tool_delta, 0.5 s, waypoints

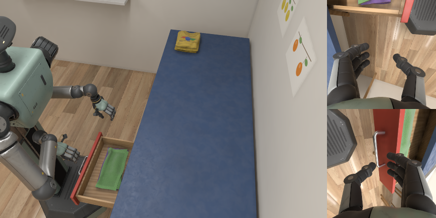R -521 1305 709, 58 81 -12, 80 -59 -13, 26, tips 0 -22 145, 23 21 147, 0 21 146, -23 21 146. L -354 1246 981, 26 96 -5, -95 26 17, 57, tips 0 38 145, 23 -37 147, 0 -37 147, -23 -37 147. Base. Camera 2071, 0 77 64, 100 0 0

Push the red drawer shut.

R508484525497501500501t500500500i500500500m500500500r500500500 L490499500500500500509t500505500i500496500m500496500r500496500 B500500500
